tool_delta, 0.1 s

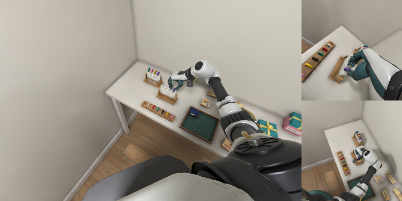R 142 620 551, -6 100 4, -86 -7 51, 14, tips 15 32 124, 24 61 125, 6 62 125, -10 41 59, -22 40 54. Head -22 54. Camera 755, 0 81 59, 100 0 0

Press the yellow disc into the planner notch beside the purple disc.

R534493484500500500501t500499500i500501500m500501500r500499504l501500503
